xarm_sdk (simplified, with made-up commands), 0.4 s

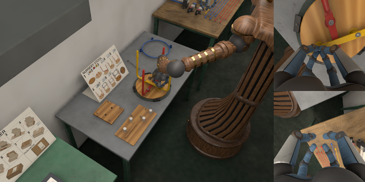R 539 -487 388, 0 0 -100, 43 -90 0, 40, tips 0 -30 179, 30 0 179, 0 30 179, -29 0 178. L 542 346 67, 0 0 -100, 93 37 0, 5, tips 0 12 179, 13 -1 179, 1 -13 179, -12 1 179. Base. Camera -42 1617 1579, 35 -55 -75, -84 -54 1
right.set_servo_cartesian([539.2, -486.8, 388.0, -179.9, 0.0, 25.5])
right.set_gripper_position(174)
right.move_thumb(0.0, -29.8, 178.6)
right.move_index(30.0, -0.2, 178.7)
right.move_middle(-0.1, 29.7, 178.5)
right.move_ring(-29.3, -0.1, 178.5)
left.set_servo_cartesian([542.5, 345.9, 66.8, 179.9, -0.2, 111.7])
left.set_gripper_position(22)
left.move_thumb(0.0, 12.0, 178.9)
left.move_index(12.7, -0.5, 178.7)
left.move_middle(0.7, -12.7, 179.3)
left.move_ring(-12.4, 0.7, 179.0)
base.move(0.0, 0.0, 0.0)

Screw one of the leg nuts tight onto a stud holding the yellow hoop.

right.set_servo_cartesian([539.4, -486.8, 388.1, -179.9, 0.0, 25.5])
right.move_index(30.1, -0.2, 178.7)
right.move_middle(-0.1, 29.8, 178.5)
right.move_ring(-29.4, -0.1, 178.4)
left.set_servo_cartesian([542.1, 346.6, 66.3, 180.3, -0.2, 71.7])
left.set_gripper_position(0)
left.move_thumb(0.0, 8.2, 176.9)
left.move_index(8.8, 1.6, 177.0)
left.move_middle(2.6, -7.7, 177.1)
left.move_ring(-9.4, -0.7, 177.7)
base.move(0.0, 0.2, 0.0)
